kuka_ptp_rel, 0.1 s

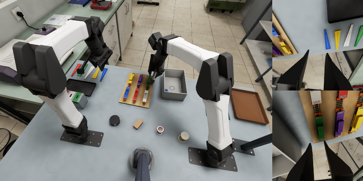R joints 36 38 64 59 94 37, 439 -1 77, 30 14 -94, 0 99 15, 30. L joints 4 5 93 66 90 -21, 383 293 149, 29 -2 -96, 41 91 10, 40. Camera -87 12 636, 59 10 -80, 16 -99 0

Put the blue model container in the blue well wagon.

R: PTP_REL {A1 -2.43, A2 -3.73, A3 3.50, A4 0.00, A5 -2.50, A6 -2.90}
R: GRIP(25.7)
L: PTP_REL {A1 -1.30, A2 1.63, A3 -1.71, A4 1.06, A5 0.09, A6 1.21}
